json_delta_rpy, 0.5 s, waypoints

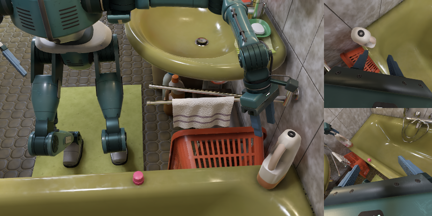R 424 -59 939, 46 60 -65, 72 -68 -13, 110. L 457 611 789, 28 28 -92, 67 -74 -2, 54. Camera 1007 282 1444, -69 5 -72, 7 100 1

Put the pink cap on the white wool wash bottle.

{"right": {"position": {"x": 0.0, "y": 0.1, "z": 0.0}}, "left": {"position": {"x": -9.7, "y": -183.9, "z": -41.7}, "rotation": {"roll": -0.5, "pitch": -0.3, "yaw": 7.0}}}
